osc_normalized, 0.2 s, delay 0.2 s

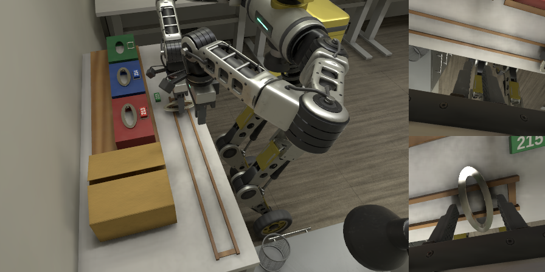R 372 -42 29, 0 0 -100, -1 -100 0, 62. L 360 200 182, 0 0 -100, -1 -100 0, 19. Base. Camera 505 737 711, -19 -65 -74, -96 28 0

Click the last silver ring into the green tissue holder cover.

[0.000, 0.000, 0.000, 0.000, 0.000, 0.000, 0.32, 0.000, 0.000, 0.000, 0.000, 0.000, 0.000, 0.66, 0.000, 0.000, 0.000]
